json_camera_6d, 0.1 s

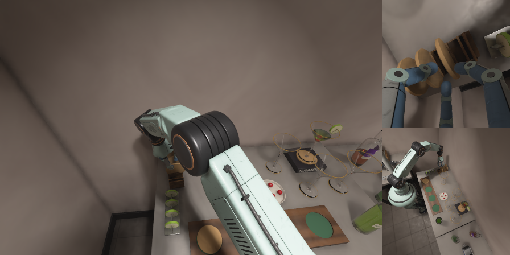R -91 157 795, 26 70 67, -74 59 -32, 30, tips 0 -23 146, 20 12 147, -20 11 146. Base. Camera 751, 0 -75 -66
{"arm": {"position": [-0.091, 0.157, 0.795], "rotation": [0.619, 0.411, -0.670, -0.741, 0.588, -0.324], "gripper": 0.030, "thumb": [0.000, -0.023, 0.146], "index": [0.020, 0.012, 0.147], "middle": [-0.020, 0.011, 0.146]}, "base": [0.000, 0.000, 0.000]}

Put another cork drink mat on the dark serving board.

{"arm": {"position": [-0.087, 0.168, 0.805], "rotation": [0.619, 0.411, -0.669, -0.741, 0.588, -0.324], "gripper": 0.030, "thumb": [0.000, -0.024, 0.146], "index": [0.020, 0.012, 0.146], "middle": [-0.020, 0.012, 0.146]}, "base": [0.000, 0.000, 0.000]}
